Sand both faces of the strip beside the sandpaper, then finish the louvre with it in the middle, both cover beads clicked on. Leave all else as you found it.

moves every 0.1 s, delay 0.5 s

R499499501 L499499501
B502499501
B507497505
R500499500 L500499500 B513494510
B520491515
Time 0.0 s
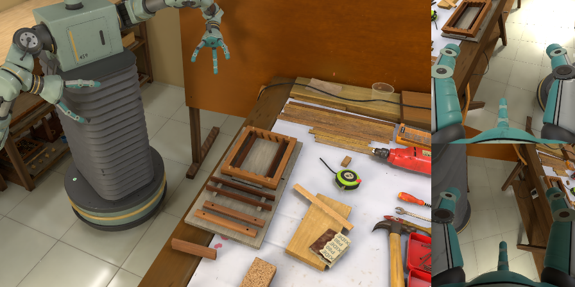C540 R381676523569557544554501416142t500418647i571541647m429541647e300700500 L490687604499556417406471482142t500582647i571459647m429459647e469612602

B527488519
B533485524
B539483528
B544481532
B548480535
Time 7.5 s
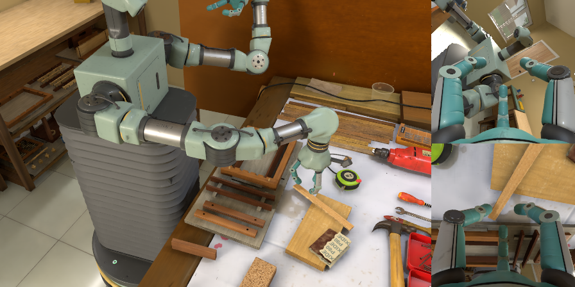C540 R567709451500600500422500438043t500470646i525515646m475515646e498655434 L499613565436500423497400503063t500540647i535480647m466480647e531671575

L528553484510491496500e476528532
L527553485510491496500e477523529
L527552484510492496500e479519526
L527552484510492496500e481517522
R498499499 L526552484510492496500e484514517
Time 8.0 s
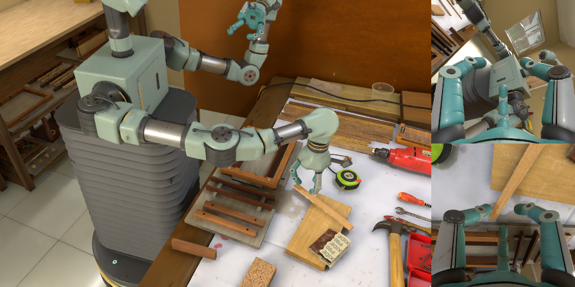C540 R567709451500600500422500438043t500470646i525515646m475515646e498655434 L517629550452507413496400494063t500540647i535480647m466480647e524688586

L525549486510492496500e486512512
L520540488508493497500
L514528491506495497500
L507515494
hold
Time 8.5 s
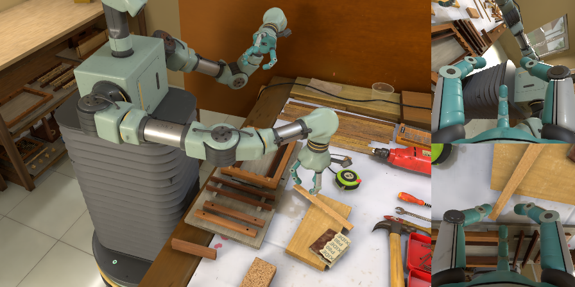C540 R567709451500600500422500438043t500470646i525515646m475515646e498655434 L531655543464523410492403478063t500540647i535480647m466480647e514699598

hold
hold
hold
hold
R497498499 L498497499
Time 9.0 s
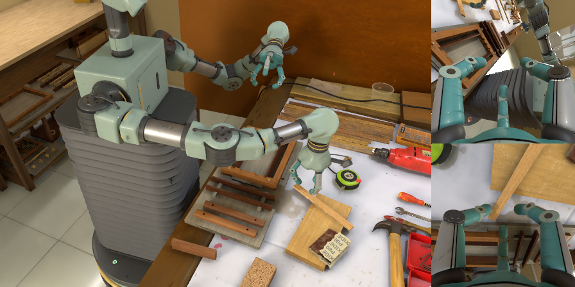C540 R567709451500600500422500438043t500470646i525515646m475515646e498655434 L539670539473533410491406468063t500540647i535480647m466480647e509703602

R496497499 L497496499
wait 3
R498500500
R499508500
R499518500501500500500
R499525499
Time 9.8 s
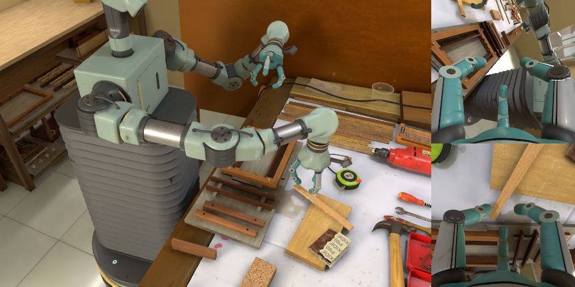C540 R566709451500600500422500438043t500470646i525515646m475515646e497655434 L538669539473533410490406468063t500540647i535480647m466480647e509703602

R499527499
R499522499500500500500
R498516500
R498508500
hold
hold
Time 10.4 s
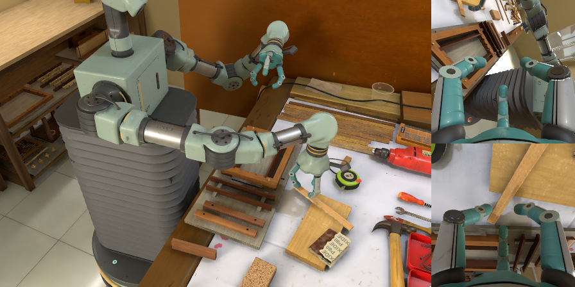C540 R567716451500600500422500438043t500470646i525515646m475515646e497660435 L538669539473533410490406468063t500540647i535480647m466480647e509703602

R498499499t500503500i498498500m503498500
Rt500504500i497498500
Rt500504500m503498500
Rt500504500i497498500m504498500
Rt500504500i497498500
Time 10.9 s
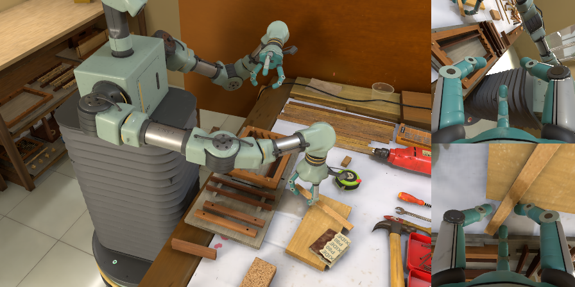C540 R567721451499600500422500438043t500470646i525515646m475515646e497662436 L538669539473533410490406468063t500540647i535480647m466480647e509703602

Rt500504500i497498500m504498500
Rt500502500i497498500m504498500
Rt500501500i500499500m500499500
Rt500504498i497497498m503497498
Rt500507497i493495496m507495496
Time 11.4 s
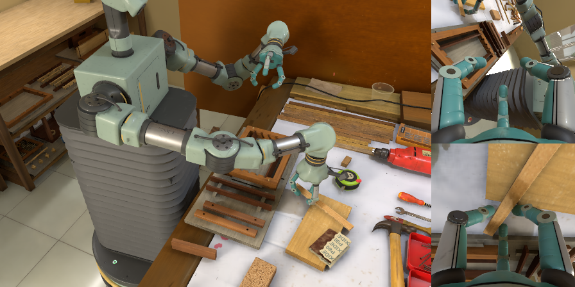C540 R567722451499600500422500438033t500476646i521513646m479512646e497662436 L538669539473533410490406468063t500540647i535480647m466480647e509703602

Rt500509496i491494495m509494495
Rt500508497m508494496
Rt500509497i496495498m504494498
Rm501494499
Rt500510496i499495500
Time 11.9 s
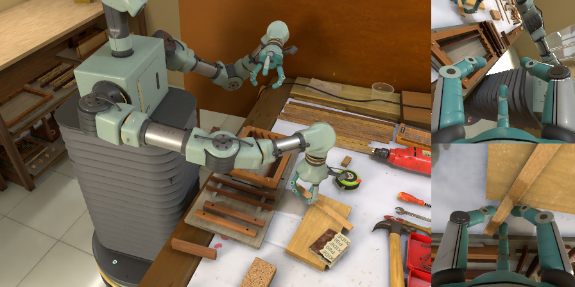C540 R567722451500600500422500438028t500477646i519511646m482511646e497662436 L538669539473533410490406468063t500540647i535480647m466480647e509703602

hold
R498498500t500509497i497495498m503495498
R498491500
R497482500
R496471500
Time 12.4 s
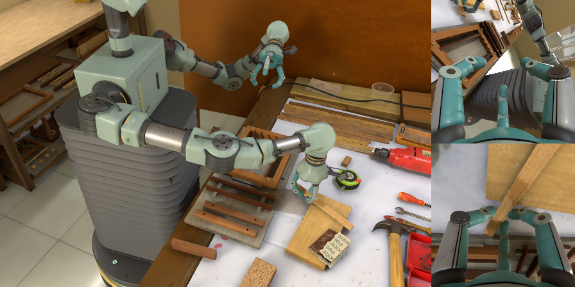C540 R567722451500600500422500438020t500478646i513510643m488510644e497662436 L538669539473533410490406468063t500540647i535480647m466480647e509703602

R493466501
R485464505
R477467508
R475474509
R478482507
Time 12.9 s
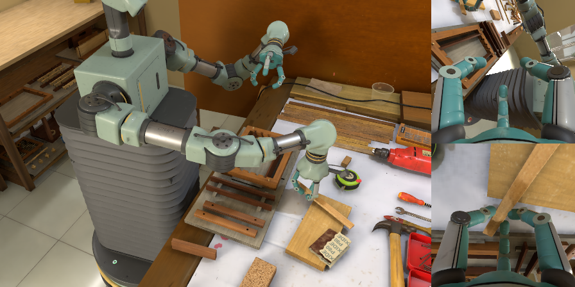C540 R566717451500600500422500438020t500478647i513510644m488510644e497659435 L538669539473533410490406468063t500540647i535480647m466480647e509703602

R486490505
hold
hold
hold
hold
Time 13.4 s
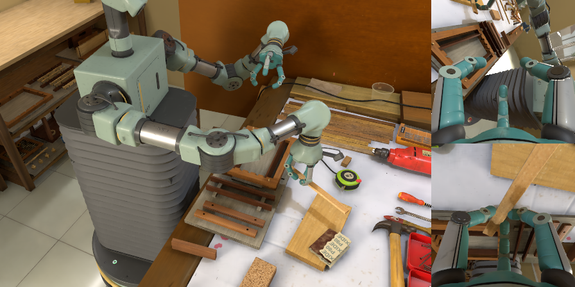C540 R560704454500600500422500438020t500478647i513510644m488510644e495653427 L538669539473533410490406468063t500540647i535480647m466480647e509703602

B498497500
B492487501
B484473502
B477461502
B473454502
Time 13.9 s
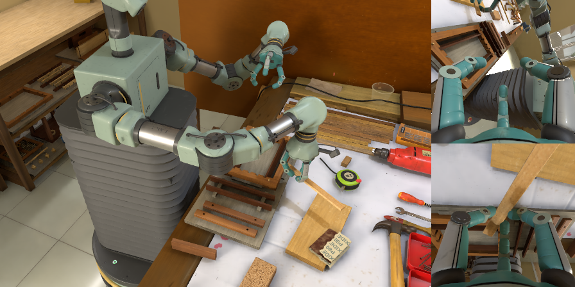C540 R557703455500600500422500438020t500478647i513510644m488510644e494653425 L538669539473533410491406468063t500540647i535480647m466480647e509703602

B472452503
B474456503
L503501503500499501500 B478464503
B485476502
hold
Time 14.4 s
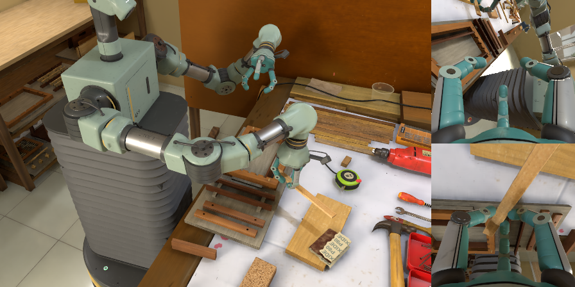C540 R547703445499600500422500438020t500478647i513510644m488510644e485653416 L527669530473533410491406468063t500540647i535480647m466480647e500703594

hold
L502501504
hold
hold
hold
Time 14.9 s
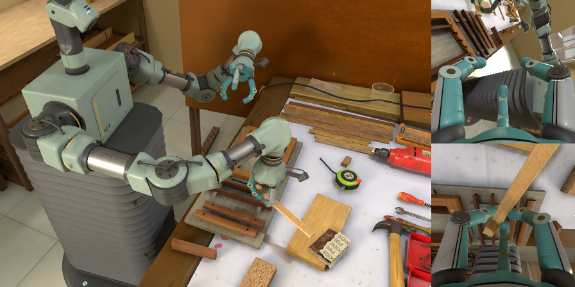C540 R531703431500600501423500437020t500478647i513510644m488510644e469653402 L510669515475534409491406467063t500540647i535480647m466480647e482703578

hold
hold
hold
R494498497501503500500 L497500491t500491500i492504500m508504500
R487497493503507500500 L494502480t500488500i489506500m511506500
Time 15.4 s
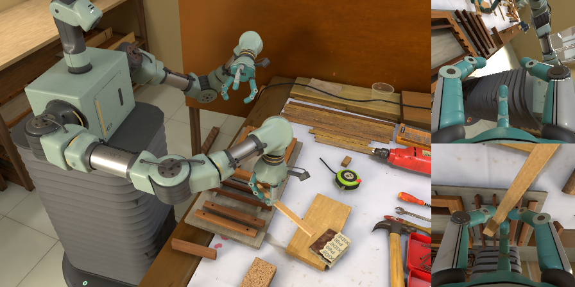C540 R532703432500600500423500437020t500478647i513510644m488510644e469653401 L511669516475533409491406468063t500540647i535480647m466480647e481703578

R479497488505512501500 L492506464t500487500i489506500m511506500
R474497485506515501500 L491508453t500498499i498501499m502501499e503515465
R471496484507518502500 L489510446t500492497i490506496m510506496e503517458
R469496484508519502500 L489510444t500496500i497502500m504502500e501516456
R468496484508519502500 L489511443t500497501e499515457
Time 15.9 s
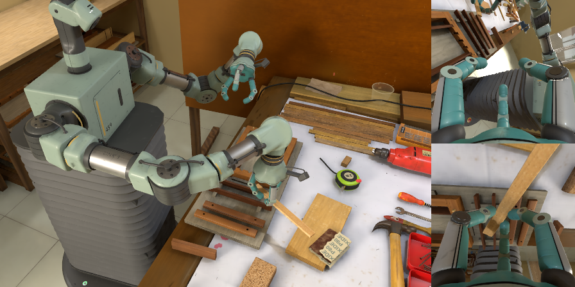C540 R531703432499600501421500438020t500478647i513510644m488510644e468653401 L511670515475533409492406468055t500535647i531482647m469482647e481703578

R467496484508519502500 L489510443t500499500i499501500m502501500e498512458
R467496484508520502500 L489511443t500489495i486508493m514508493e497512458
R468497484508520502500 L488511443t500497499i497502499m504502499e495510458
R468497484507519502500 L489511443t500495498i493504497m507504497e494509458
R468496484507519502500 L489511443t500506503i507496504m492496504e493507459
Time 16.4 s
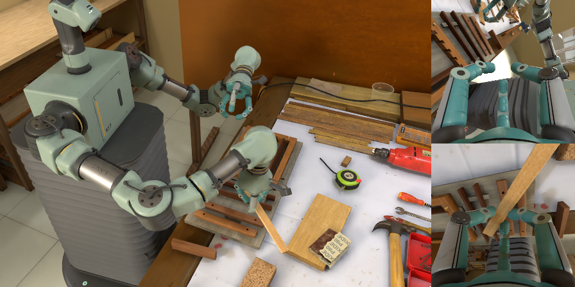C540 R519702426499599512408504461020t500478647i513510644m488510644e461658387 L507674493474533409492406468030t500523646i520488645m480489646e482710562

R468496485508519502500 L489511444e492506459
R468496485508519502500 L489511444499500500500e490505460
R469496485508519502500 L489510446m497498501e490503461
R470496486507518502500 L490510449e490501464
R476497489505514502500 L492508460500500499500e492500471
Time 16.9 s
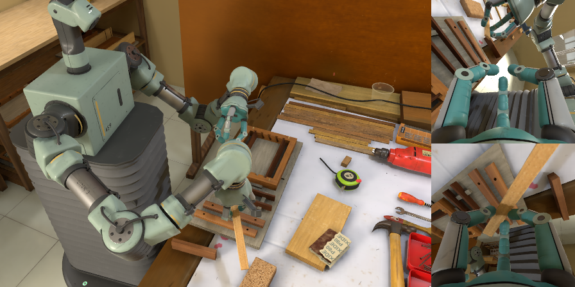C540 R505700419502597523401505491020t500478647i513510644m488510644e447666373 L503680466474533409491406468015t500517644i513493643m488493643e480715543

R483498493504510501500 L494505472
R491498498502505501500 L497502486
hold
hold
hold
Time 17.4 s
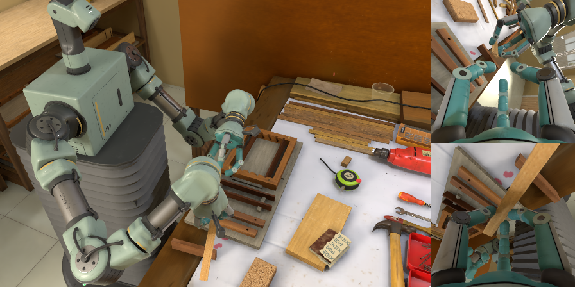C540 R491699412509594533402501521020t500478647i513510644m488510644e432674363 L498685441474533409491406468029t500523646i520489646m480489647e476717525

hold
hold
hold
L499499502
R500499502 L500499503
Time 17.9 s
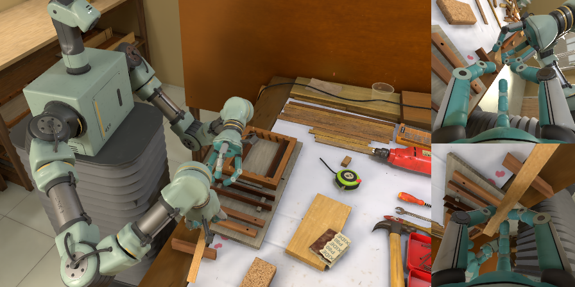C540 R488699410510593535404500528020t500478647i513510644m488510644e427676361 L497687435474533409491406468029t500523646i520489646m480489647e474717520

hold
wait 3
Le507497511
Le514493524
Le520489533
Le521486535
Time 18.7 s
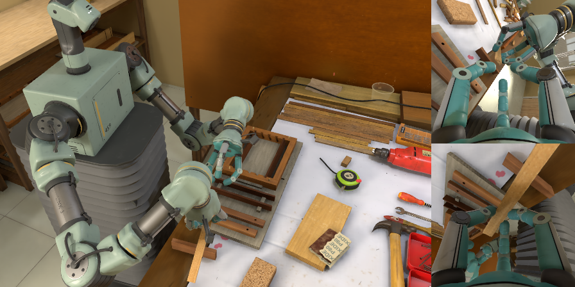C540 R488699410510593535404500527020t500478647i513510644m488510644e427676361 L497687436474533409491406468029t500523646i520489646m480489647e474717520

Le521483534
Le521480533
R499498501 Le521477532
Le521474531
Le520471529
Le520468527
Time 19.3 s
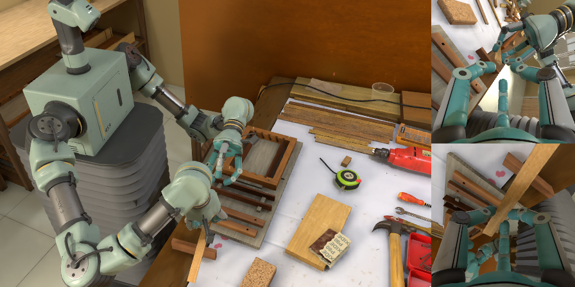C540 R488699410510593535404500527020t500478647i513510644m488510644e427676361 L497687436474534409491406468029t500523646i520489646m480489647e480714530

Le517470522
hold
hold
hold
L499500500
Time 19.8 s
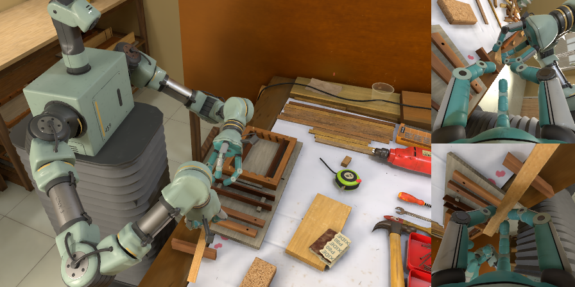C540 R488699410510593535404500527020t500478647i513510644m488510644e427676361 L497687436474533409491406468029t500523646i520489646m480489647e490703545

L498503496500499503500
L496508492501498505500
L494514486502497508500
L493518481503496510500
L493516480502497508500
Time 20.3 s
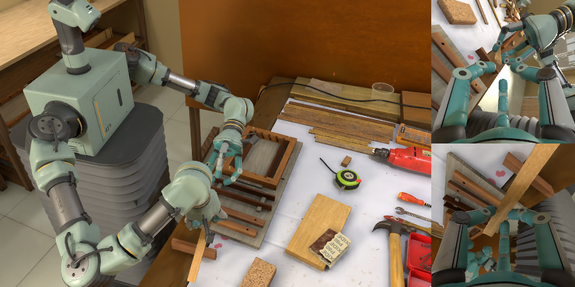C540 R488699411510593535404500527020t500478647i513510644m488510644e427676361 L497687436474533409491406468029t500523646i520489646m480489647e494696551

L493512481501498505500
L494507484
L494505486
L497502492
L498500497
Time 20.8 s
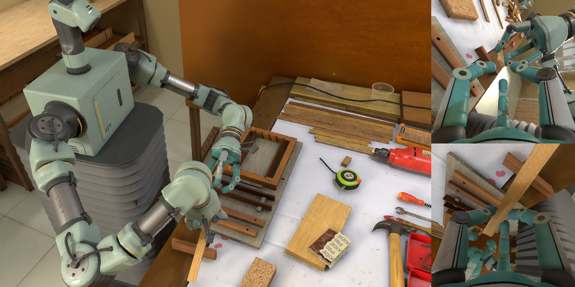C540 R488699411510593535404500527020t500478647i513510644m488510644e427676361 L496692431474533409500406466029t500523646i520489646m480489647e493699547

hold
L499498501500500500500t500496500i497502500m504502500
Li496502500
Lt500495500i496502500m504503500
Lt500496500i496502500m505503500
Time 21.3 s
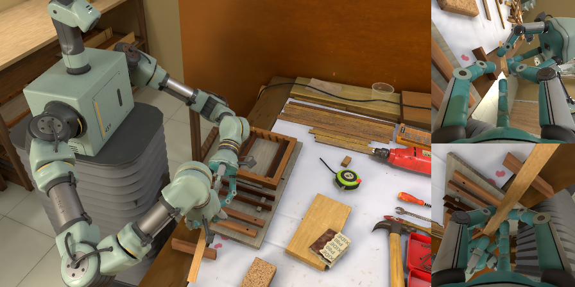C540 R488699410510593535404500527020t500478647i513510644m488510644e427676361 L493696423474533409505407465029t500523646i520489646m480489647e491701540

Lt500496500i496502500
Lt500496500i496502500m505503500
Lt500496500i496502500m505503500
Lt500495500i496503500m503502500
Lt500501500i496503500m500500499
Lt500499500i499501500m502502499
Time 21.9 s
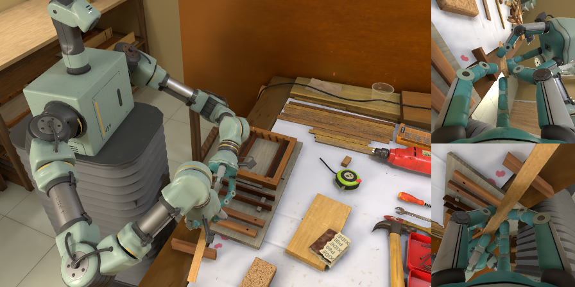C540 R488699410510593535404500527020t500478647i513510644m488510644e427676361 L493696423474533409505407465019t500517646i516491647m485491647e491701540

Lt500492496i493504495m510507494
Lt500485493i487508491m517511490
Lt500482490i483511487m520513486
Lt500485492i489509492m512511492
Lt500487493i492507495m507509495
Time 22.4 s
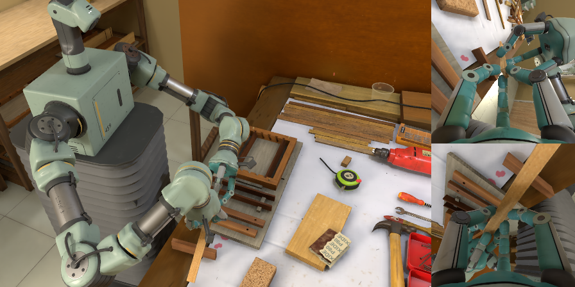C540 R488699410510593535404500527020t500478647i513510644m488510644e427676361 L493696423474533409505407465010t500514647i511494647m489493648e491701540

Li490507494
hold
Lm506510494
Rt500507497i498496499m502496499
Rt500502499i499499500m501499500
Rt500499500i501500500m499500500 Li491508493m506510495
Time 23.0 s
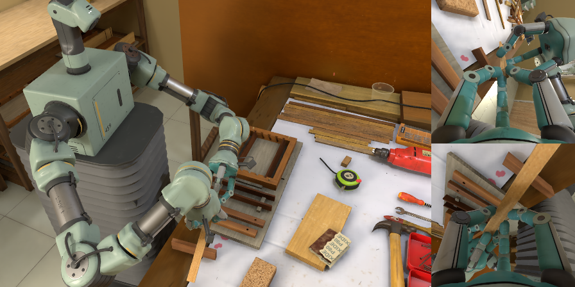C540 R488699411510593535404500527020t500478647i513510644m488510644e427676361 L493696423474533409505407465003t500512647i507495645m495494645e491701540

Rt500498500i502501500m498501500
Rt500497500i503502500m497502500
Rt500496500i504502500m496502500 Li491509493m505511495
Rt500490500i513506502m486506502
Rt500483499i521510502m479510502 Lt500488494i491507494m512508492
Rt500477499i526513502m474513502
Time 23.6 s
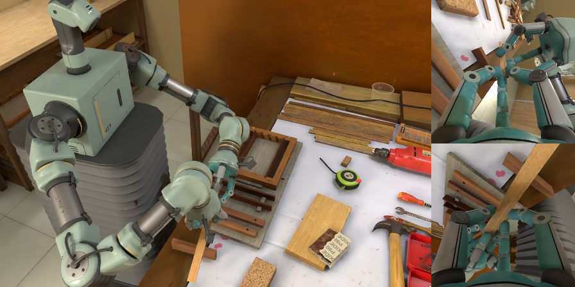C540 R488699411510593535404500527021t500476647i513511644m488510644e427676361 L493696423474533409505407465003t500513647i506495645m494495645e491701540

Rt500475499i527514501m473514501
Rt500480500i520511500m479511500
Rt500489500i512506500
hold
hold
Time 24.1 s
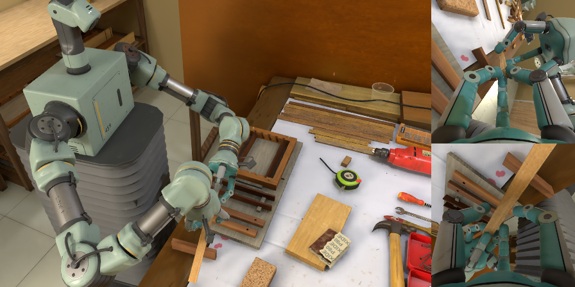C540 R488699410510593535404500527048t500464647i525517646m475516646e427676361 L493696423474533409505407465003t500513647i506495644m494495645e491701540

hold
hold
hold
hold
R499497501
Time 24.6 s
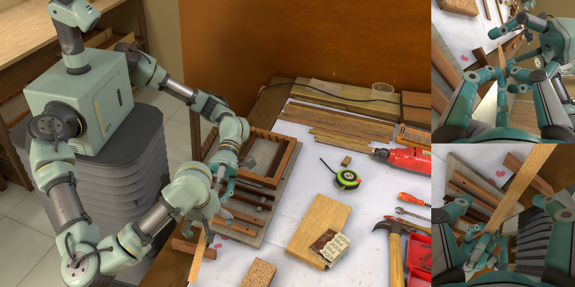C540 R488699410510593535404500527108t500437647i554531647m446531646e427676361 L493696423474533409505407465003t500513647i506495645m495495645e491701540

R498489498
R498480493
R504473485497502501500
R512472478494505502500
R525480471489508504500
R535490467486510506500
R541498465483511507500e530461515
R543502465483511507500e532461519
R541511466484510506500e532472522
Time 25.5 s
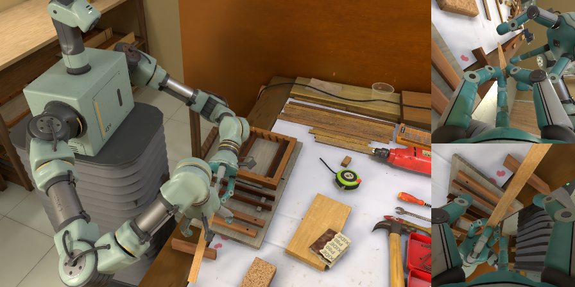C540 R488694408510593534404500528108t500437647i554531647m446532646e428672360 L493696423474533409505407465003t500513647i506495645m495495645e491701540

R538523470486509505500
R531538478490506503500
R523547487
R514544493
R508532497
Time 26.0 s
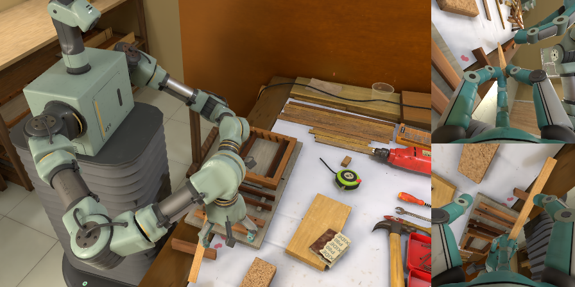C540 R506690390503599511410498544109t500437647i554531647m446532646e441652366 L494696423474533409505407465003t500513647i506495645m495495645e491701540

R504517499
hold
hold
R499499502
hold
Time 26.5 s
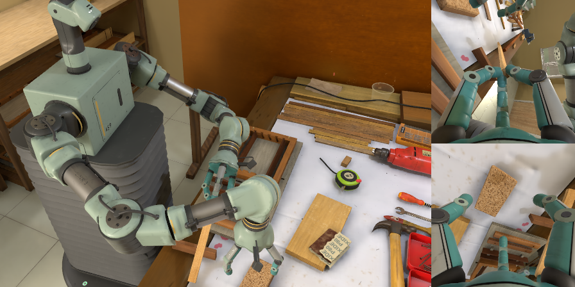C540 R517707381499600500413499550109t500437647i554531647m446532646e448658373 L494696423474533409505407465003t500513647i506495645m495495645e491701540

R499500501
R499505501
R498512502
R498520502
R498524502499500499500
